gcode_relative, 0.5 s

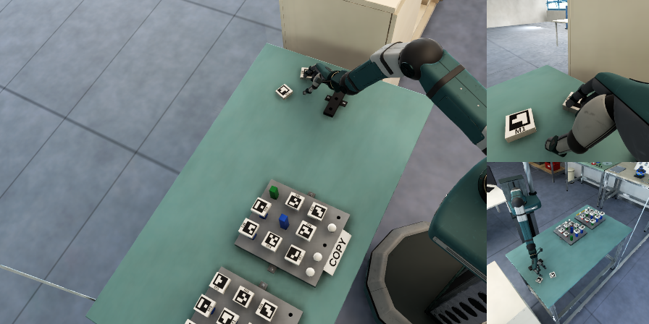R 777 -49 38, 49 44 -75, 67 -74 1, 39, tips 15 9 125, 15 84 126, 7 43 74. Base. Camera 101 644 1322, 42 -22 -88, -68 -72 -15

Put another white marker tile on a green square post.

G91 G1 X33.9 Y-42.8 Z-10.2 A2.5 B-1.9 C-5.2 S39.1
